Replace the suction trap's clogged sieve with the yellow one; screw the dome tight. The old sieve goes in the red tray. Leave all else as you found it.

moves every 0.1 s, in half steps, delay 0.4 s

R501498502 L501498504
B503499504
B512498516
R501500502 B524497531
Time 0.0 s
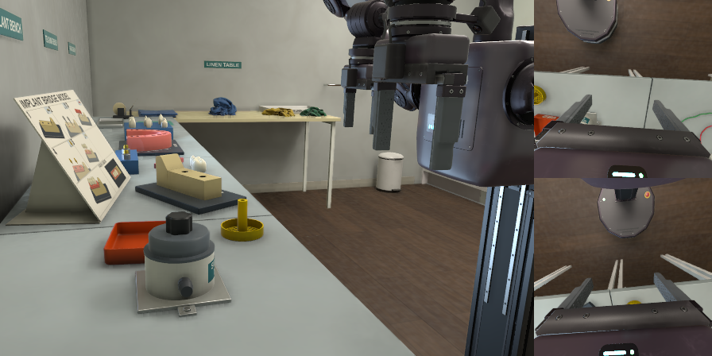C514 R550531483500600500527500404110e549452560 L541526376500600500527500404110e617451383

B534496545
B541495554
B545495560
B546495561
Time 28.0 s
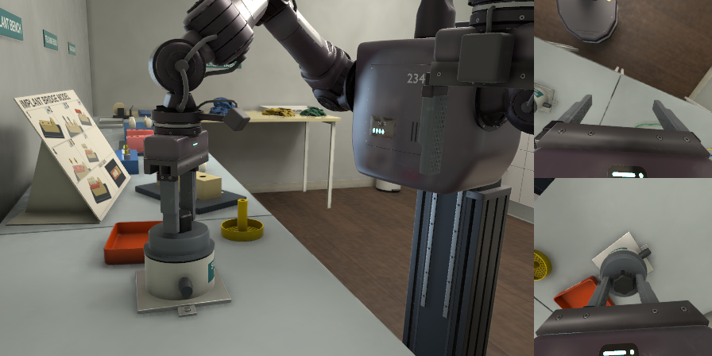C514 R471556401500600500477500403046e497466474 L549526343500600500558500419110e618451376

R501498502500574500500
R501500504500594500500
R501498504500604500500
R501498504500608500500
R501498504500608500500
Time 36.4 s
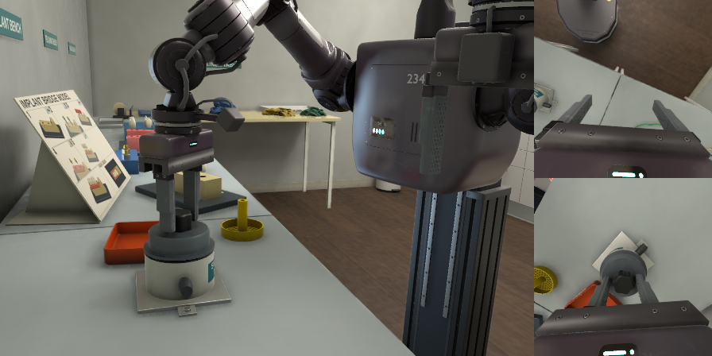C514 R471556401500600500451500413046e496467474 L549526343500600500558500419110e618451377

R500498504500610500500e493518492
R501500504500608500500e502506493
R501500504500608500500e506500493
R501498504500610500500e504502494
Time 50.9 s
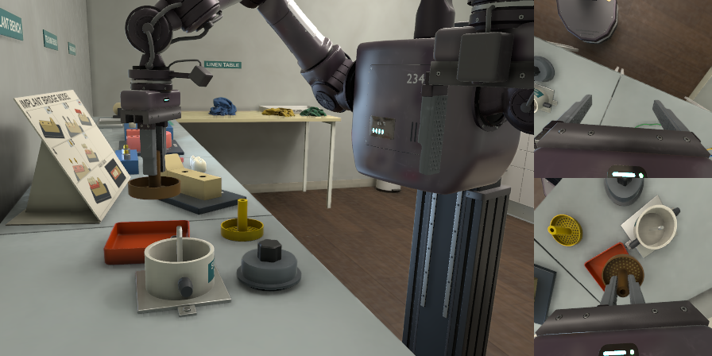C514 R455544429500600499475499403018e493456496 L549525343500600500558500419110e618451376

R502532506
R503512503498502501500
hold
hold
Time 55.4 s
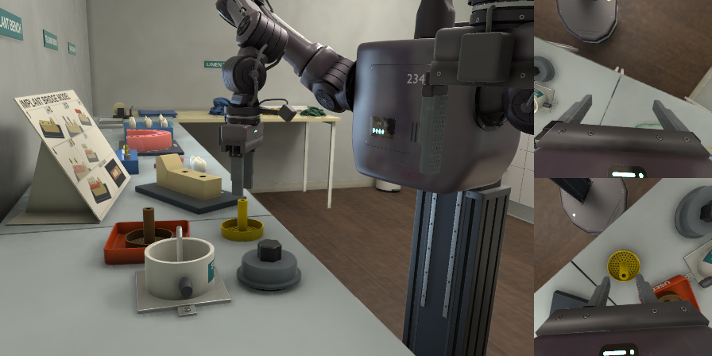C514 R490559459500600500473500404046e484464530 L549525343500600500558500419110e618451376

R501534502
R501524502
R503516501
R503508501
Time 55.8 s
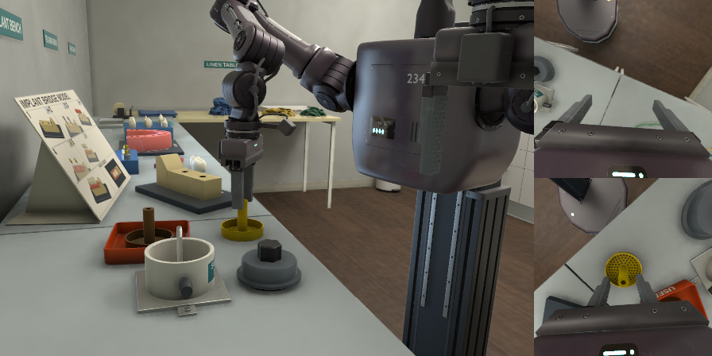C514 R490566458500600500473500404046e481467527 L549526343500600500558500419110e618451376

hold
hold
R501498502500500500468
hold
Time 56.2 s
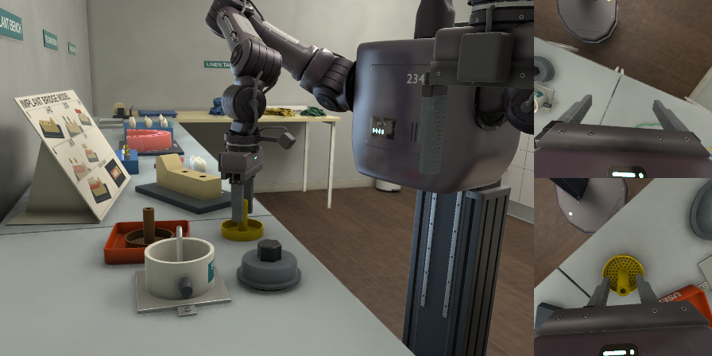C514 R490571458500600500473500404046e479471526 L549525343500600500558500419110e618451376

hold
hold
hold
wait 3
R501500504500500500494
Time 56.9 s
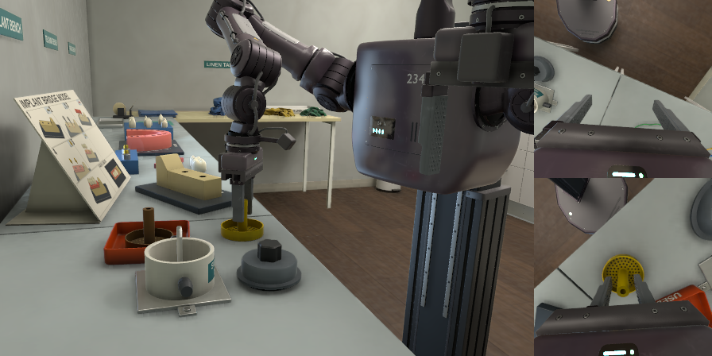C514 R490571458500600500473500404032e479471525 L549525343500600500558500419110e618451376

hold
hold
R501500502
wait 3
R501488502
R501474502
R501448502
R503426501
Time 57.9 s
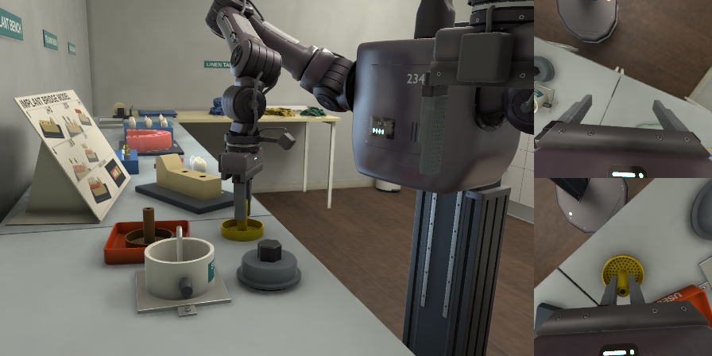C514 R490571458500600500473500404018e479471526 L549525343500600500558500419110e618451376

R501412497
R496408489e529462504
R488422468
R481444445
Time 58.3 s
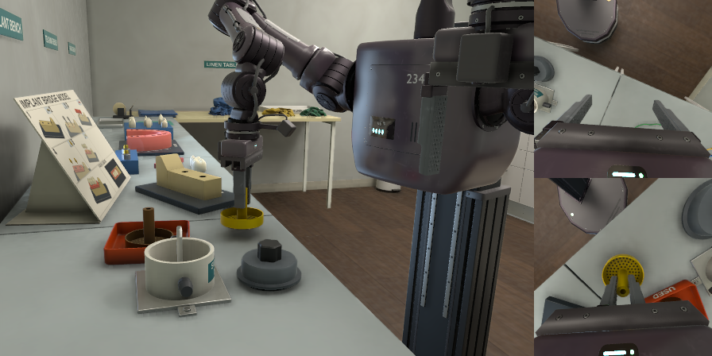C514 R490563458500600500473500404019e480469528 L549526343500600500558500419110e618451376

R474470424
R469488411
R468496405
R468500403
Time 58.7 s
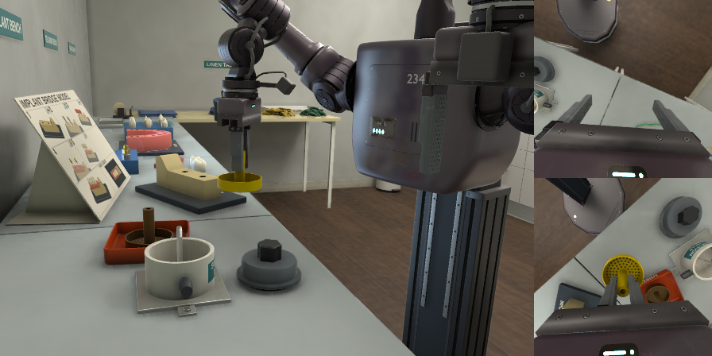C514 R488545453500600500473500404018e486461529 L549525344500600500558500419110e618451376

R466500406
R465500408
R465500408499502503500
R469500411
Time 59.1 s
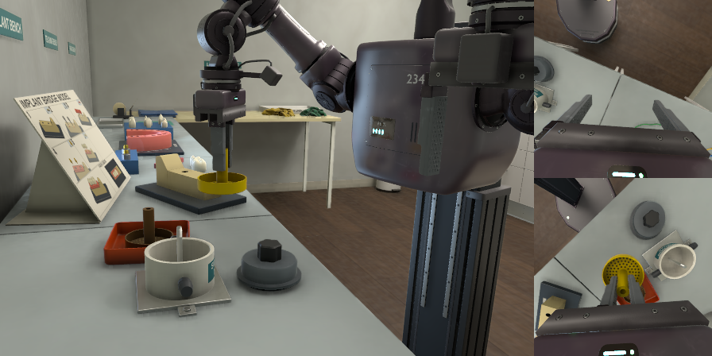C514 R482543433501600501473501404018e487458510 L549526343500600500558500419110e618451376

R474502426
R479506446498500501500
R487514471
R495518491
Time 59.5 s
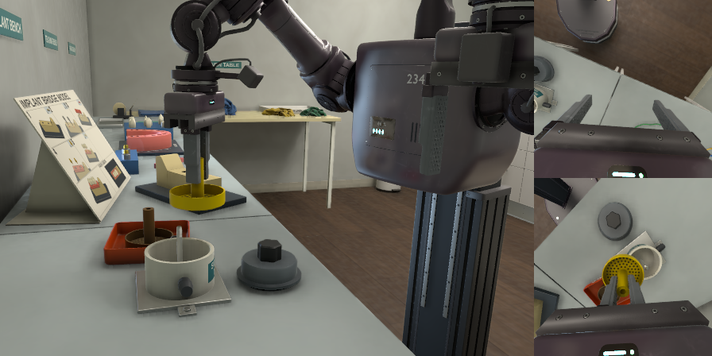C514 R474543411500600501472501404018e492461488 L549526343500600500558500419110e618451377

R499512503
hold
R501500504
hold
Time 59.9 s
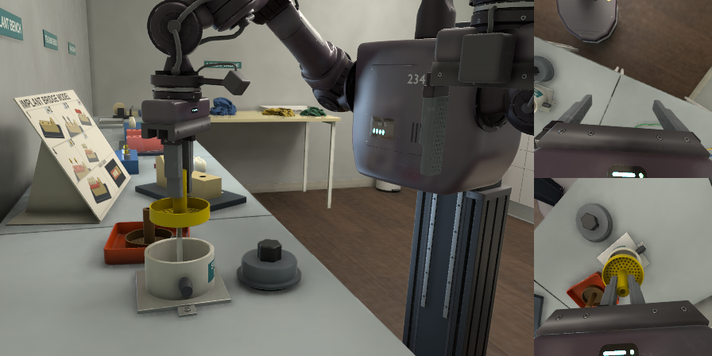C514 R471545400500600500472500404018e498466473 L549526343500600500558500419110e618451377

hold
hold
hold
hold
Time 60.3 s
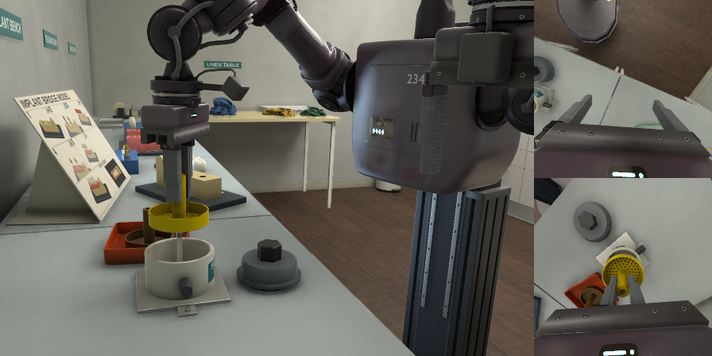C514 R471547400500600500472500404018e497467473 L549525343500600500558500419110e618451377

hold
R500504506
R500510506
R501512504
R501512502
R501518504
R501526504
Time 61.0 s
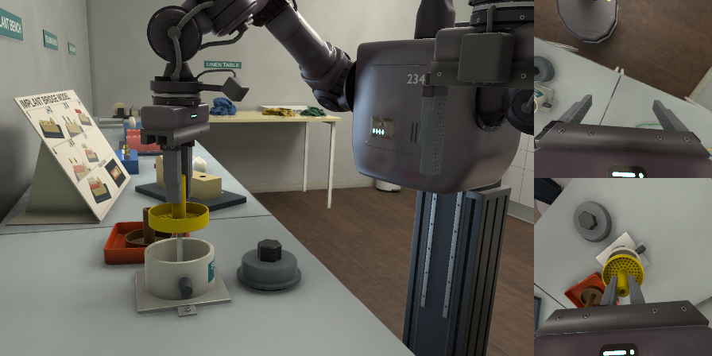C514 R471547401500600500472500404018e497467473 L549526343500600500558500419110e618451377

R501530504
R501534504
R501536504
R501538504
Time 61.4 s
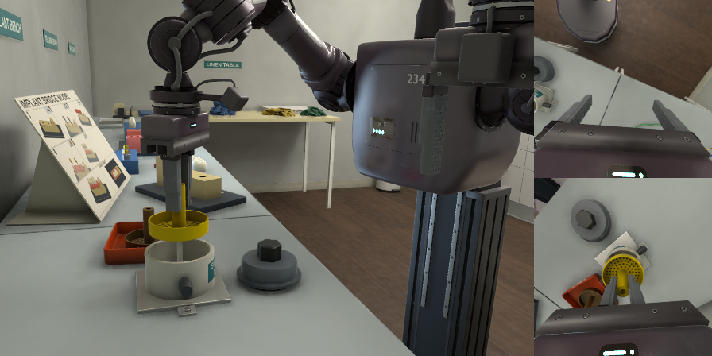C514 R471550401500600500472500404018e495468473 L549526343500600500558500419110e618451377

R500536504
R500534504
R501530504
R501526504
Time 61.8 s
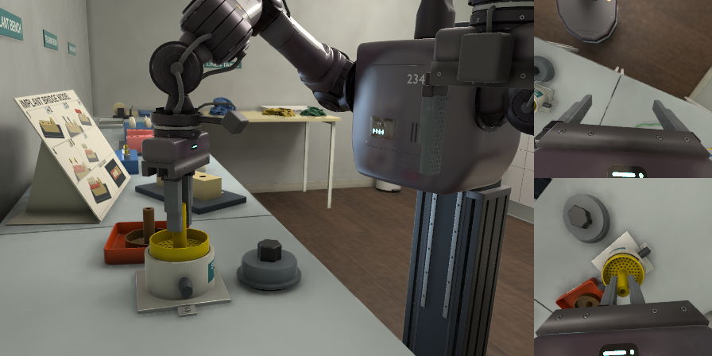C514 R471558401500600500472500404018e493472473 L549526343500600500558500419110e618451377

R501518504
R501510504
hold
R501502504
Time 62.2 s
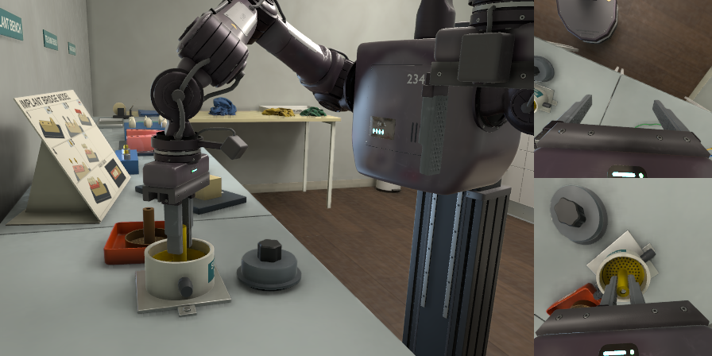C514 R471566401500600500472500404018e491475473 L549526343500600500558500419110e618451377

hold
hold
R501498504
hold
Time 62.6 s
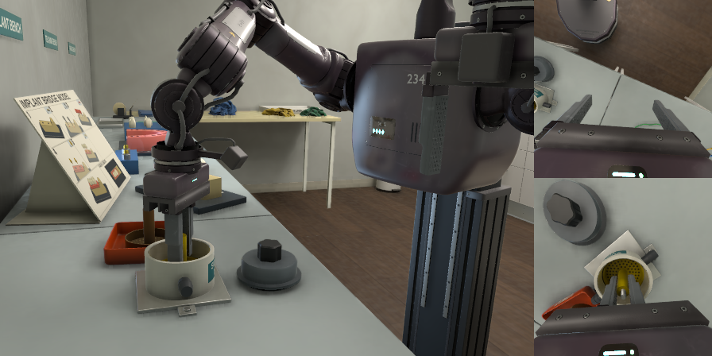C514 R471569401500600500472500404018e490477472 L549526343500600500558500419110e618451377

hold
hold
R501500504500500500524
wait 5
R501498502500500500504
hold
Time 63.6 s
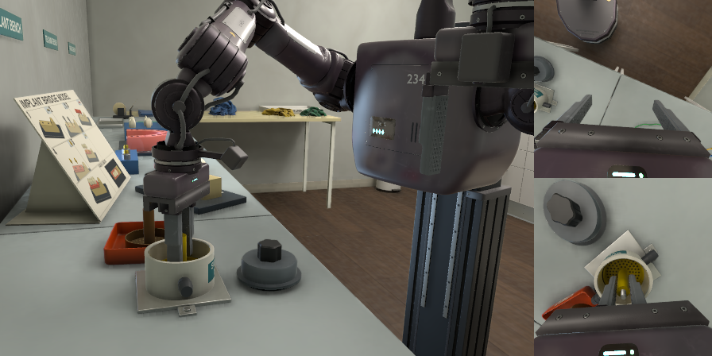C514 R471569401500600500472500404028e490477472 L549526343500600500558500419110e618451377

R501496504
R500486504
R500470504
R501450504
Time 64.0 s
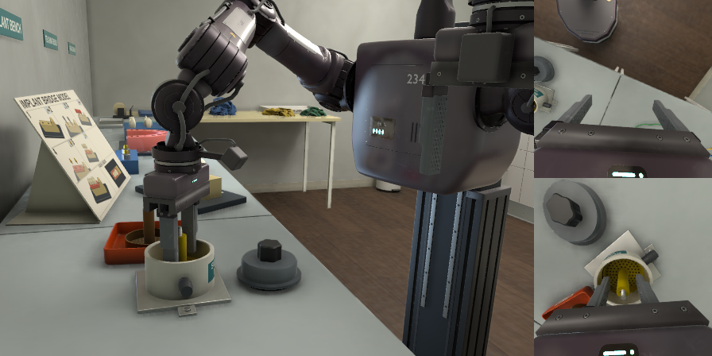C514 R471569401500600500472500404046e490477472 L549526343500600500558500419110e618451377

R506438504
R513440506
R527452509
R549474516500498500500
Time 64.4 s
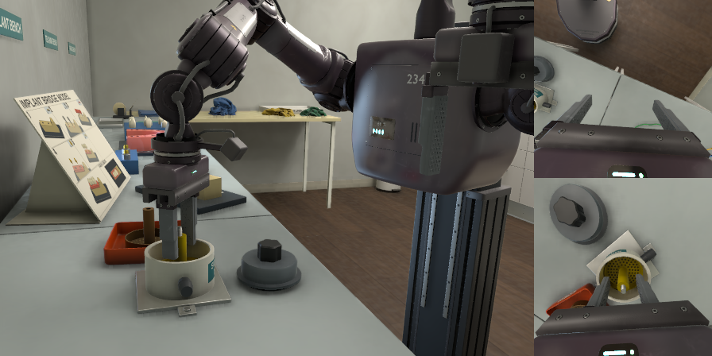C514 R471564401500600500472500404046e491475473 L549526343500600500558500419110e618451377

R569490523
R583496526500498500500
R590500528500496500500
R587504527500496500500
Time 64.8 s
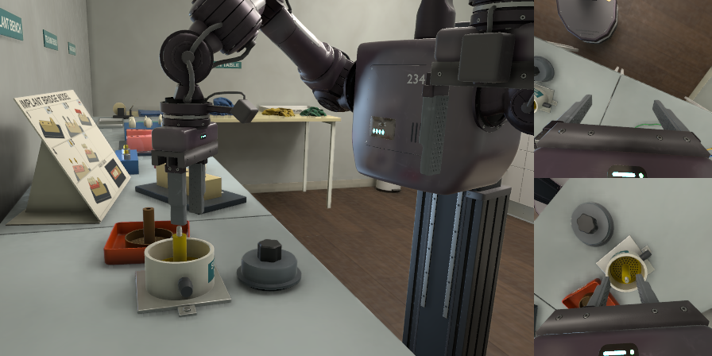C514 R475553402500600500472500404046e494469475 L549526343500600500558500419110e618451377

R574512521499496498500
R552530514
R532540511500498500500
R514534508
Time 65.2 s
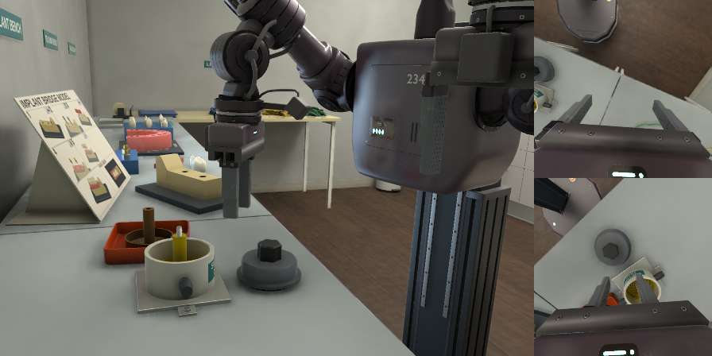C514 R493553407499600500475500403046e492465481 L549525343500600500558500419110e618451377

R504522505
hold
hold
R501498502
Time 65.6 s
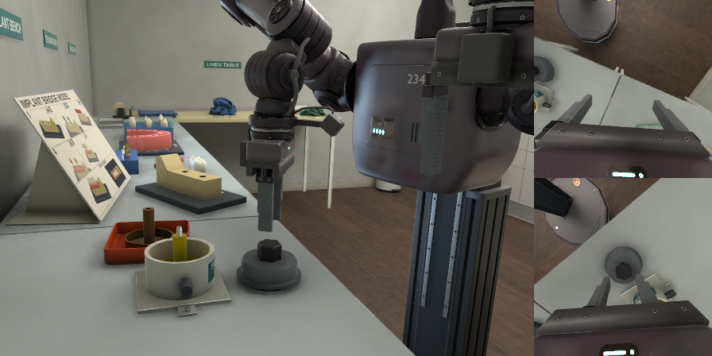C514 R503559410500600500476500403046e491467482 L549526343500600500558500419110e618451377

hold
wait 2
R499500503
hold
R501498502
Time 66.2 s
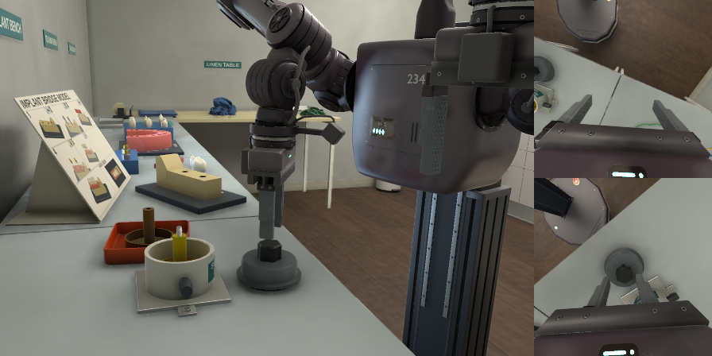C514 R503561410500600500476500403046e490468481 L549526343500600500558500419110e618451377

hold
R501498502
hold
R501506502500498500500
R501516502
R499528503500496500500
R499534503
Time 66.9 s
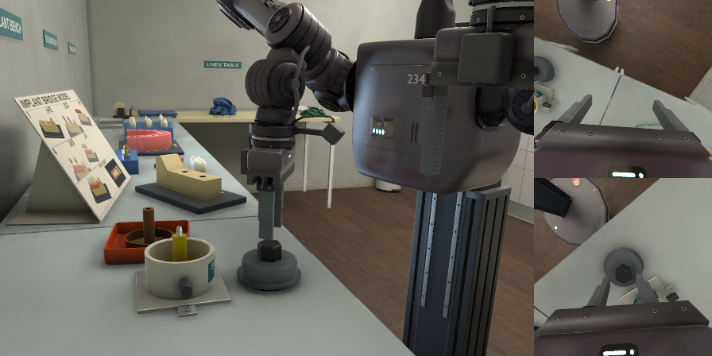C514 R503561410500600500476500403046e490468481 L549526343500600500558500419110e618451377

R501530502499496498500
R501522502
R501510502
R501502504
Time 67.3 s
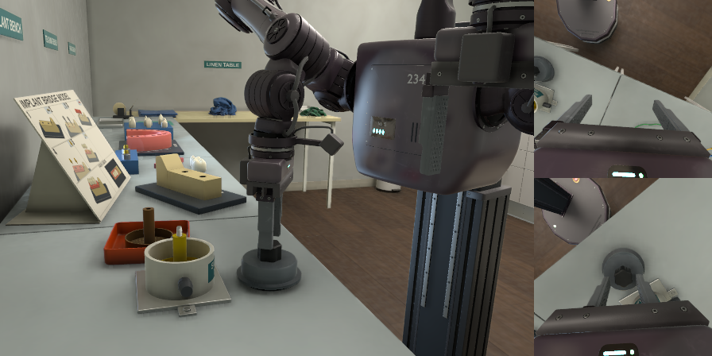C514 R503566410500600500479500402046e489470480 L549526343500600500558500419110e618451377

hold
R501498502498500501460
R501498502500500500460
R501500502500500500460
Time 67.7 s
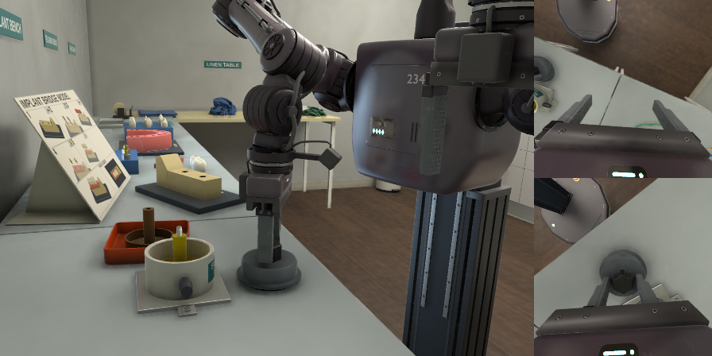C514 R503570410500600500480500402046e488472479 L549526343500600500558500419110e618451377

R501500502500500500460
R501500504500500500490
R501500504500500500490
R500500504500500500490
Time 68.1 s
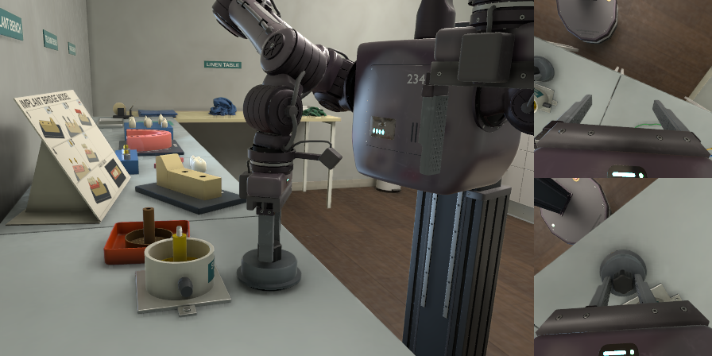C514 R503570410500600500480500402035e488472479 L549526343500600500558500419110e618451377

hold
hold
R501500502
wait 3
R501488504
R501472504
R501446502
R499422503
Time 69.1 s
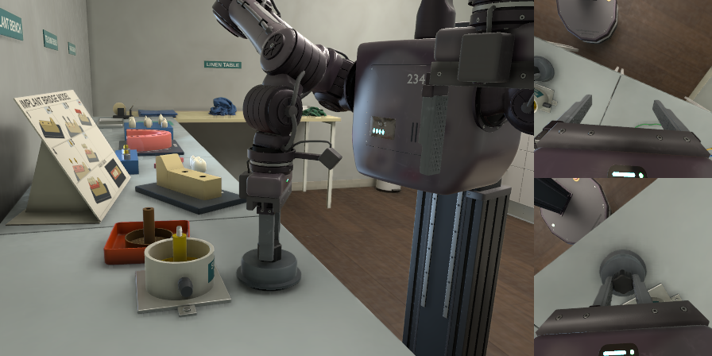C514 R503570410500600500480500402034e488472479 L549526343500600500558500419110e618451377

R494408502
R487406499
R463426493500502500500
R439452487e529478491
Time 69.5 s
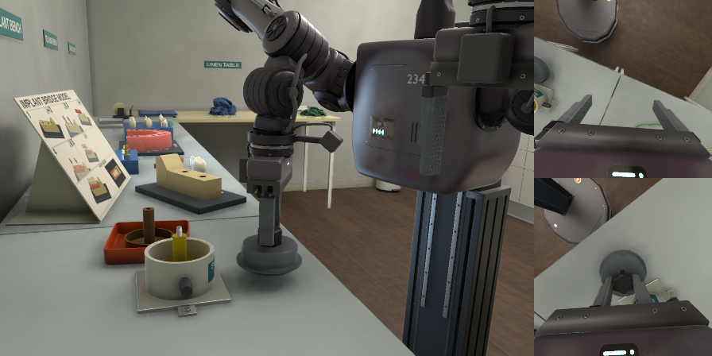C514 R503562410500600500480500402034e489469480 L549526343500600500558500419110e618451377

R416476481500502500500e528486479
R403492477
R406502478499502503500
R418510482
